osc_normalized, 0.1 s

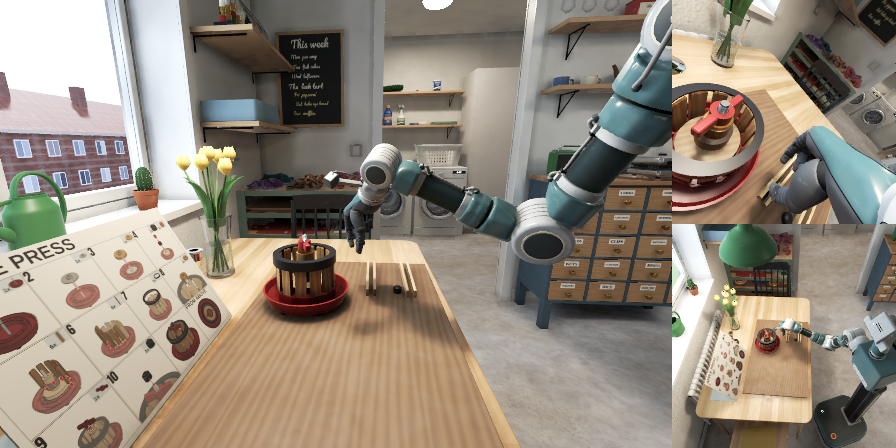R 337 -607 896, 1 1 -100, 2 -100 -1, 19, tips 15 23 124, 15 70 126, 6 44 74, -10 40 66, -21 39 60. Base. Camera 595 99 1136, -28 -93 -24, -96 29 -1

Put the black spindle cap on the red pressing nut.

[-0.107, 0.014, -0.080, 0.002, 0.006, -0.108, 0.61, 0.000, 0.000, 0.000, 0.000, 0.000, 0.000, 0.000, 0.000, 0.000, 0.000, 0.000, 0.000, 0.000, 0.000, 0.000, 0.000, 0.000, 0.000]
